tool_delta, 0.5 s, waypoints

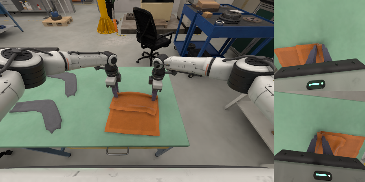R 109 542 379, -2 99 -10, -9 -10 -99, 23. L -139 542 406, -1 99 -10, 9 10 99, 24. Base. Head 0 52. Camera 705, 0 78 62, 100 0 0

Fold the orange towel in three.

R501503502500501500492 L501498502500500500493 B500500500 E499500
